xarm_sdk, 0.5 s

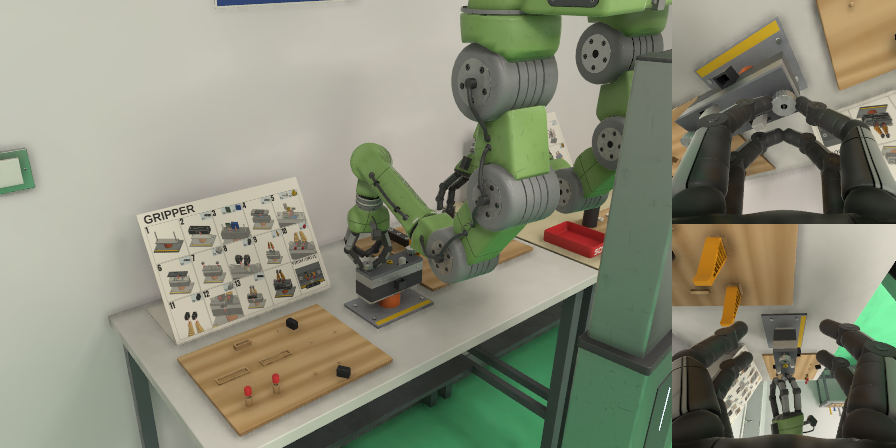R 416 -205 190, 6 45 -89, -99 13 0, 72, tips 19 -44 146, 18 44 146, -18 44 146, -18 -44 146. L 468 77 142, 17 -12 -98, 58 81 0, 19, tips 19 17 147, 18 -18 147, -18 -6 142, -18 6 143. Base. Camera -383 977 762, 67 -63 -40, -69 -72 -2
right.set_servo_cartesian([416.3, -205.2, 189.9, 180.0, 26.9, -97.3])
right.set_gripper_position(483)
right.move_thumb(18.6, -43.7, 146.4)
right.move_index(18.4, 43.9, 146.3)
right.move_middle(-18.4, 43.6, 146.2)
right.move_ring(-18.4, -43.9, 146.3)
left.set_servo_cartesian([467.9, 76.8, 142.5, 179.8, 11.7, 144.2])
left.set_gripper_position(129)
left.move_thumb(18.7, 17.2, 146.6)
left.move_index(18.4, -17.9, 146.6)
left.move_middle(-18.4, -5.9, 142.2)
left.move_ring(-18.4, 5.8, 142.5)
base.move(0.0, 0.0, 0.0)

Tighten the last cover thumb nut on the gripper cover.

right.set_servo_cartesian([416.1, -205.3, 189.9, 180.0, 26.9, -97.3])
right.set_gripper_position(486)
right.move_thumb(18.6, -43.3, 146.3)
right.move_middle(-18.4, 43.2, 146.2)
right.move_ring(-18.4, -43.4, 146.3)
left.set_servo_cartesian([450.0, 70.6, 142.7, 180.0, 11.8, 77.2])
left.set_gripper_position(28)
left.move_thumb(18.7, 2.2, 140.7)
left.move_index(18.4, 3.3, 137.8)
left.move_middle(-18.4, 1.8, 138.7)
left.move_ring(-18.4, -2.1, 138.8)
base.move(0.0, 0.1, 0.0)
